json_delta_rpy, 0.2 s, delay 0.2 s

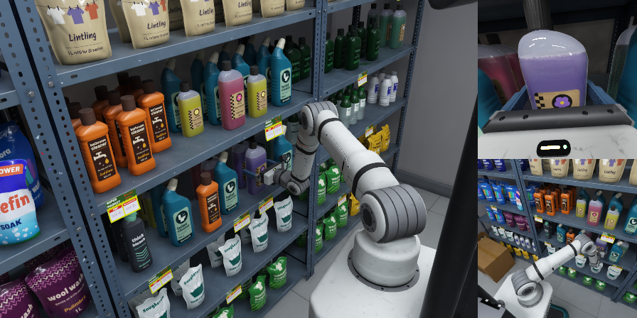R 700 -392 121, 99 -14 -1, -14 -99 -1, 110. Base. Camera -80 721 921, 54 -69 -49, -81 -58 -6

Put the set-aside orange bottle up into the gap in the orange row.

{"arm": {"position": {"x": -33.8, "y": 5.7, "z": 0.8}}}
